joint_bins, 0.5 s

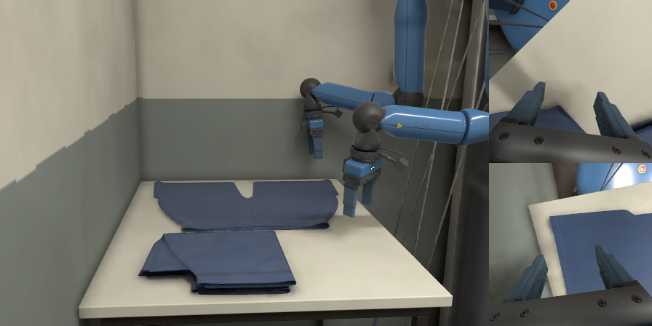R joints 38 -11 112 -3 -106 -32, 278 -388 117, -11 2 -99, 12 99 1, 74. L joints -8 -12 108 9 -96 -45, 355 139 96, -2 -16 -99, 81 57 -11, 75. Torso joints 816. Base. Camera 865 1216 466, -20 -95 -22, -98 20 1

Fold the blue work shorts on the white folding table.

130 123 122 123 133 127 184 87 142 114 114 135 226 195 128 128 128 128
